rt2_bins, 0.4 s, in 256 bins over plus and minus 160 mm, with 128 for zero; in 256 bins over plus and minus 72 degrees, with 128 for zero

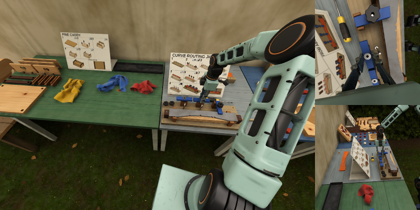R 579 15 907, 0 0 -100, -98 -18 0, 25. Base. Camera -9 155 1528, 58 16 -79, 27 -96 0

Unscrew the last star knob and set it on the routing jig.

0 128 128 127 128 128 127 177 128 128 128
